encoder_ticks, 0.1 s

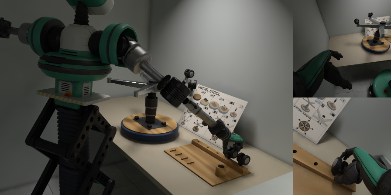R joints -11 61 -10 64 19 -8 60, 393 -657 72, 21 -11 -97, 84 -49 23, 64, tips 15 7 124, 24 86 125, 6 86 125, -10 41 66, -22 39 59. L joints 68 101 -76 81 143 -68 -42, 372 521 375, -15 -46 -88, -95 30 1, 93, tips 15 7 124, 24 -101 125, 6 -101 125, -10 -40 66, -21 -39 59. Torso joints 281. Base. Camera -1068 -913 761, 85 44 -29, 47 -88 5
1924,2746,1930,2782,2260,1962,2731,64,15,7,124,24,86,125,6,86,125,-10,41,66,-22,39,59,2820,3198,1187,2966,3675,1270,1574,93,15,7,124,24,-101,125,6,-101,125,-10,-40,66,-21,-39,59,281,0,0,2048

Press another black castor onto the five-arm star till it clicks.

1924,2746,1930,2781,2260,1963,2731,61,15,11,124,24,83,125,6,83,125,-10,41,66,-21,39,59,2820,3198,1187,2966,3676,1270,1574,93,15,8,125,24,-101,125,7,-102,125,-10,-40,65,-21,-39,59,281,0,0,2048
